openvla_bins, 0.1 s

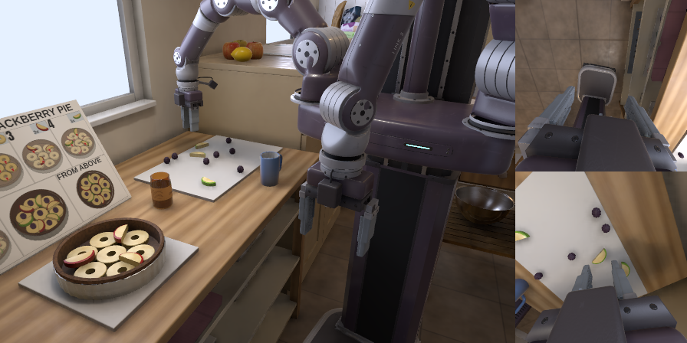R -227 -155 1240, -1 91 41, -66 -31 68, 38. L 130 109 624, 0 91 42, -81 -25 53, 94. Base. Camera 502, 0 -91 -42

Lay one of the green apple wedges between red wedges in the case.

131 131 146 129 127 126 103 128 128 128 128 128 128 255 128 128 128
